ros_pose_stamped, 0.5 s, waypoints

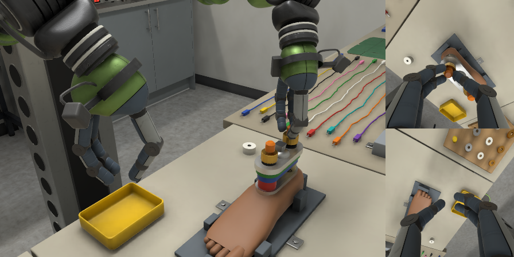R 529 -271 199, 0 0 -100, -85 -52 0, 17, tips 0 -17 145, 12 16 147, -12 16 147. L 615 35 162, -4 5 -100, 68 -73 -6, 10, tips 0 13 145, 12 -15 147, -12 -13 146. Base. Camera 866 -499 464, -60 65 -47, 75 66 -4
right_pose: {position: {x: 0.5295, y: -0.2711, z: 0.1992}, orientation: {x: -0.872, y: 0.489, z: -0.001, w: 0.000}}
right_gripper: {position: 0.0165}
right_thumb: {thumb_x: 0.0000, thumb_y: -0.0173, thumb_z: 0.1452}
right_index: {index_x: 0.0115, index_y: 0.0164, index_z: 0.1469}
right_middle: {middle_x: -0.0115, middle_y: 0.0164, middle_z: 0.1469}
left_pose: {position: {x: 0.6146, y: 0.0348, z: 0.1617}, orientation: {x: -0.931, y: -0.364, z: 0.009, w: 0.031}}
left_gripper: {position: 0.0100}
left_thumb: {thumb_x: 0.0000, thumb_y: 0.0129, thumb_z: 0.1446}
left_index: {index_x: 0.0115, index_y: -0.0154, index_z: 0.1470}
left_middle: {middle_x: -0.0115, middle_y: -0.0128, middle_z: 0.1462}
base: {forward: 0.0000, left: 0.0000, turn_left: 0.000}

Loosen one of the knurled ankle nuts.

right_pose: {position: {x: 0.5303, y: -0.2700, z: 0.1989}, orientation: {x: -0.872, y: 0.489, z: -0.001, w: -0.001}}
right_gripper: {position: 0.0168}
right_thumb: {thumb_x: 0.0000, thumb_y: -0.0175, thumb_z: 0.1460}
right_index: {index_x: 0.0115, index_y: 0.0167, index_z: 0.1470}
right_middle: {middle_x: -0.0115, middle_y: 0.0167, middle_z: 0.1470}
left_pose: {position: {x: 0.6130, y: 0.0359, z: 0.1663}, orientation: {x: -0.978, y: -0.207, z: 0.003, w: 0.023}}
left_gripper: {position: 0.0159}
left_thumb: {thumb_x: 0.0000, thumb_y: 0.0149, thumb_z: 0.1443}
left_index: {index_x: 0.0115, index_y: -0.0179, index_z: 0.1469}
left_middle: {middle_x: -0.0115, middle_y: -0.0157, middle_z: 0.1459}
base: {forward: 0.0000, left: 0.0001, turn_left: 0.001}
